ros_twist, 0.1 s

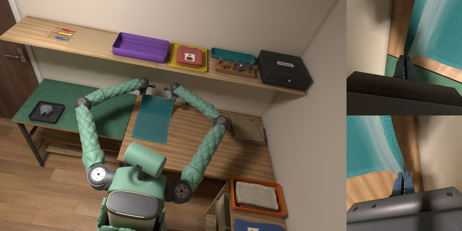R 971 -102 156, 34 1 -94, 94 2 34, 4. L 964 161 157, 35 0 -94, -94 -2 -35, 4. Base. Camera -525 -83 1547, 68 -2 -73, 12 -98 15

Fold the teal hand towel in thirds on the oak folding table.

right_twist: {linear: {x: -0.002, y: 0.010, z: -0.048}, angular: {x: 0.00, y: 0.00, z: 0.00}}
right_gripper: {position: 0.002}
left_twist: {linear: {x: -0.001, y: 0.009, z: -0.043}, angular: {x: 0.00, y: 0.00, z: 0.00}}
left_gripper: {position: 0.002}
cmd_vel: {linear: {x: 0.000, y: 0.000}, angular: {z: 0.00}}
